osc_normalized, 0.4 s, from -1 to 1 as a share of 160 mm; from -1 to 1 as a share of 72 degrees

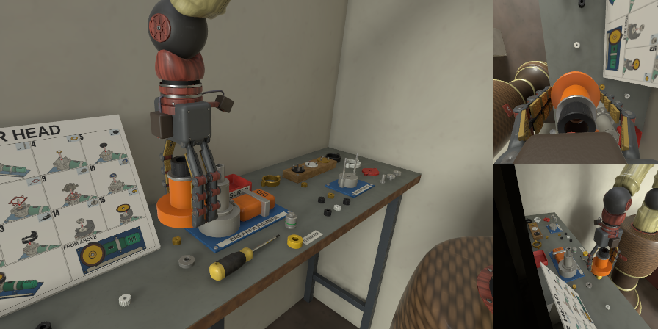R 546 51 153, 0 -1 -100, 96 -27 0, 97. Camera 212 401 411, 49 -80 -36, -85 -53 3

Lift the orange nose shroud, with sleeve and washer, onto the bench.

[-0.086, 0.271, -0.398, 0.000, 0.000, 0.000, -0.29]
